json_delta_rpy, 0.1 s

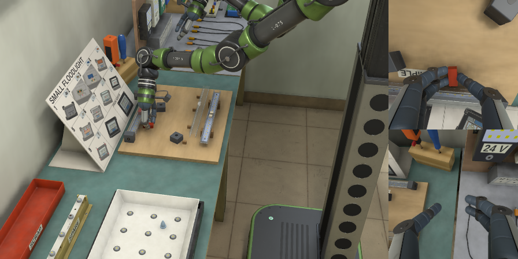R 600 -359 181, 52 10 -85, 18 -98 0, 44, tips 0 -31 145, 12 30 146, -12 30 146. L 632 73 34, 0 -4 -100, 1 100 -4, 12, tips 0 14 145, 12 -17 146, -12 -13 147. Base. Camera 226 1437 1062, 14 -79 -60, -99 -17 0

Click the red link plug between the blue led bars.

{"left": {"grip": 0.00}}
